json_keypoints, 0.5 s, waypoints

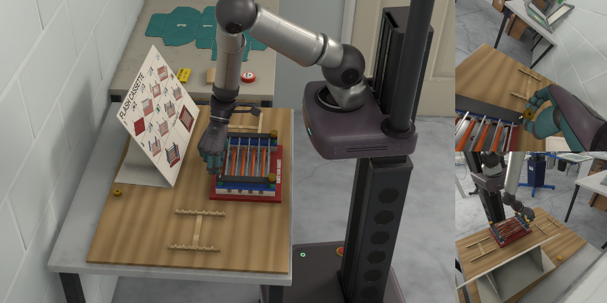R 403 -4 123, 1 0 -100, 42 91 0, 18, tips 15 31 124, 23 65 125, 6 63 125, -10 42 56, -22 42 51. Base. Camera 482 1424 1345, -6 -77 -63, -100 9 -1
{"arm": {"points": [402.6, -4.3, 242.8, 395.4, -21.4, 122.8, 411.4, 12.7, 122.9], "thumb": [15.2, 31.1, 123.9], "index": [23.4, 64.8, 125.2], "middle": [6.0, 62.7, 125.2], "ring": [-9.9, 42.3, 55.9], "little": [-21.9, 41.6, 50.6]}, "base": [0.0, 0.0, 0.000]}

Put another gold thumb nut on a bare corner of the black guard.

{"arm": {"points": [400.0, -4.8, 240.8, 393.1, -14.6, 120.9, 402.8, 6.1, 120.8], "thumb": [16.1, 43.0, 120.5], "index": [22.6, 59.3, 124.2], "middle": [5.9, 56.9, 123.0], "ring": [-10.0, 42.5, 55.8], "little": [-21.1, 40.6, 51.3]}, "base": [-0.1, -0.2, 0.000]}
